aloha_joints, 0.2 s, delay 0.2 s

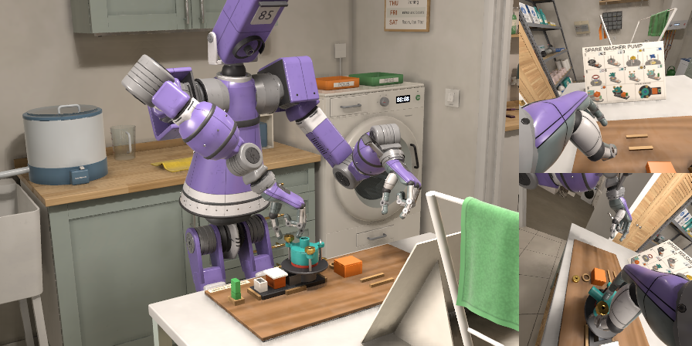R joints 124 35 -144 119 55 -14 47, 389 -65 129, 0 0 -100, 50 86 0, 18, tips 15 24 124, 15 70 125, 7 43 74, -10 40 66. L joints 27 30 -7 115 35 -81 45, 484 193 163, 11 -46 -88, -97 -25 0, 23, tips 15 -20 125, 15 -73 126, 7 -43 74, -10 -40 66. Torso joints 535. Base. Camera 1665 -889 665, -84 49 -24, 51 86 -3
[0.466, 0.521, -0.117, 2.016, 0.618, -1.413, 0.793, 0.24, 0.015, -0.020, 0.125, 0.015, -0.073, 0.126, 0.007, -0.043, 0.074, -0.010, -0.040, 0.066, 2.156, 0.611, -2.507, 2.071, 0.954, -0.237, 0.821, 0.19, 0.015, 0.024, 0.124, 0.015, 0.070, 0.125, 0.007, 0.043, 0.074, -0.010, 0.040, 0.066, 0.535, 0.000, 0.000, 0.000]

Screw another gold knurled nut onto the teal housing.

[0.469, 0.521, -0.117, 2.019, 0.618, -1.416, 0.795, 0.24, 0.015, -0.020, 0.125, 0.015, -0.073, 0.125, 0.007, -0.043, 0.074, -0.010, -0.040, 0.065, 2.144, 0.618, -2.492, 2.004, 1.691, -0.191, -0.055, 0.18, 0.015, 0.024, 0.124, 0.015, 0.069, 0.125, 0.007, 0.044, 0.074, -0.010, 0.041, 0.065, 0.534, 0.000, 0.000, 0.000]
